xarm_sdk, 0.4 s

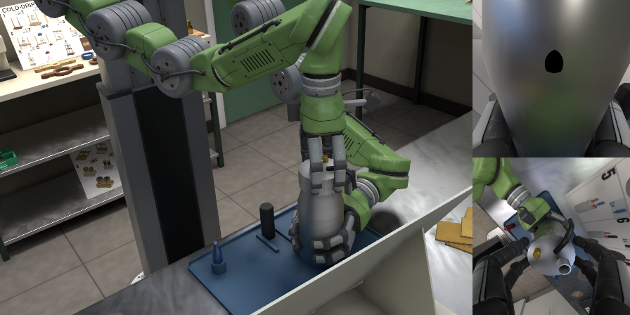R 634 43 182, 0 0 -100, 89 -46 0, 68, tips 19 -42 146, 18 42 146, -18 42 146, -18 -41 147. L 642 2 49, 22 -97 -13, -98 -22 0, 31, tips 19 26 144, 18 -21 143, -18 -21 143, -18 22 143. Base. Camera 1205 -391 638, -78 38 -50, 48 87 -9
right.set_servo_cartesian([633.9, 43.4, 182.4, -180.0, 0.0, 62.9])
right.set_gripper_position(457)
right.move_thumb(19.1, -41.6, 146.3)
right.move_index(18.4, 42.3, 146.3)
right.move_middle(-18.4, 42.3, 146.4)
right.move_ring(-18.4, -41.5, 146.6)
left.set_servo_cartesian([642.2, 1.8, 49.0, 178.1, -82.3, -75.5])
left.set_gripper_position(206)
left.move_thumb(18.5, 26.0, 143.6)
left.move_index(18.4, -20.7, 143.2)
left.move_middle(-18.4, -21.0, 143.3)
left.move_ring(-18.4, 21.9, 143.3)
base.move(0.0, 0.0, 0.0)

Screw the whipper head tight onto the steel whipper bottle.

right.set_servo_cartesian([634.3, 43.2, 216.8, -180.1, 0.1, 72.0])
right.set_gripper_position(523)
right.move_thumb(18.1, -46.9, 146.3)
right.move_index(18.4, 47.0, 146.3)
right.move_middle(-18.4, 47.5, 146.4)
right.move_ring(-18.4, -47.8, 146.7)
left.set_servo_cartesian([642.4, 1.3, 48.8, 178.1, -82.2, -75.4])
left.set_gripper_position(105)
left.move_thumb(18.5, 1.1, 133.6)
left.move_index(18.4, -1.3, 138.9)
left.move_middle(-18.4, 9.1, 131.3)
left.move_ring(-18.4, -8.6, 131.6)
base.move(-0.1, 0.1, 0.0)
